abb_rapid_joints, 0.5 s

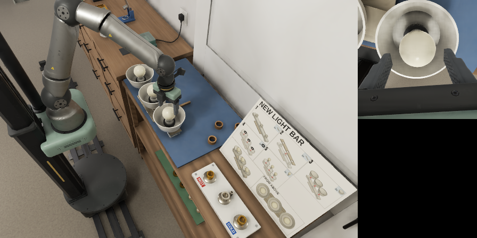R joints -6 22 -47 106 18 57 109, 443 -252 150, 2 -3 -100, 40 -92 4, 74. Torso joints 475. Base. Camera 147 -887 953, 30 55 -78, 88 -47 1
MoveAbsJ [-6.3,22.3,-46.7,106.5,18.3,57.0,108.7], vmax, fine, tool0;
g_MoveTo 74.3;
Set_torso [474.8];
Set_base [0.0,0.0,0.0];

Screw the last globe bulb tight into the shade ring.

MoveAbsJ [-17.2,8.4,-48.5,114.9,-4.0,45.2,99.5], vmax, fine, tool0;
g_MoveTo 83.3;
Set_base [0.0,-0.1,0.0];
